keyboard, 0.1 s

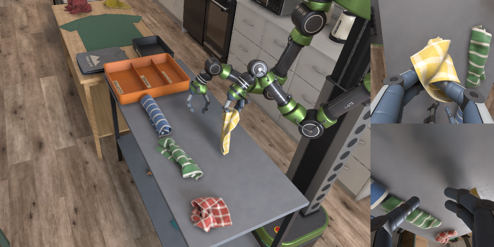R 117 952 1210, 6 95 -32, 100 -7 -4, 39, tips 0 -29 145, 12 27 147, -12 27 147. L 255 851 1065, -8 100 -4, -90 -9 -43, 0, tips 0 4 141, 12 -4 144, -12 -7 144. Base. Camera 1083, 4 65 76, 100 -5 0

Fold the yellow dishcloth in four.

L> s1
